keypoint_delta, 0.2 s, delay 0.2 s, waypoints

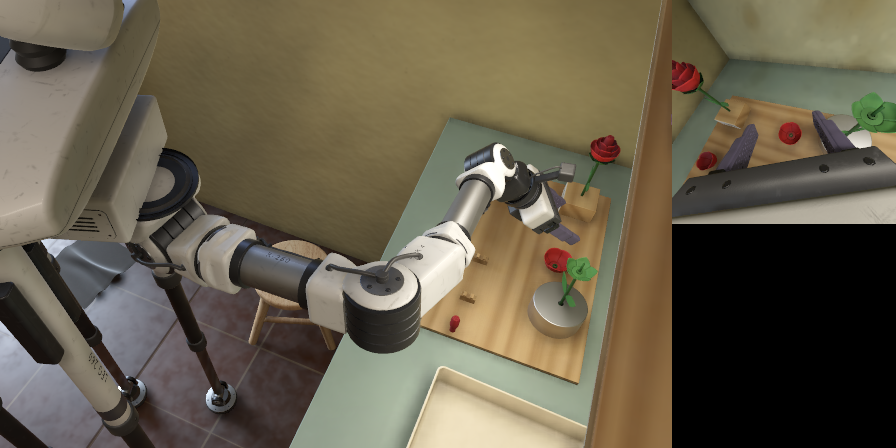R 422 828 675, 76 65 4, 5 0 -100, 77. Base. Camera 998, 0 78 63, 100 0 0

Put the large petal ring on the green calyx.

R521576505504493503506494503 B500500500
